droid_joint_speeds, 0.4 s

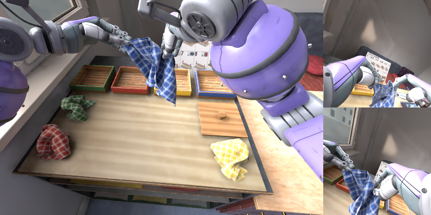R joints 90 20 -44 123 28 -106 67, 529 -10 342, 26 25 -93, 97 -7 25, 0, tips 15 41 122, 21 55 126, 2 56 125, -13 56 122. L joints 65 45 -18 116 79 -54 64, 535 92 371, 1 -93 -36, -100 0 -3, 0, tips 14 -46 125, 21 -52 126, 2 -54 127, -13 -47 122. Torso joints 403. Base. Head 0 50. Camera 173 0 538, 64 0 -77, 0 -100 0

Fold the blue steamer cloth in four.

[0.00, 0.00, 0.00, 0.00, 0.00, 0.00, 0.00, 0.52, 0.000, -0.027, 0.002, 0.000, 0.018, -0.003, 0.002, 0.019, 0.000, 0.003, 0.016, -0.002, 0.00, 0.00, 0.00, 0.00, 0.00, 0.00, 0.00, 1.00, 0.000, 0.000, 0.000, 0.000, 0.000, 0.000, 0.000, 0.000, 0.000, 0.000, 0.000, 0.000, 0.000, 0.000, 0.000, 0.000, 0.00, 0.00]
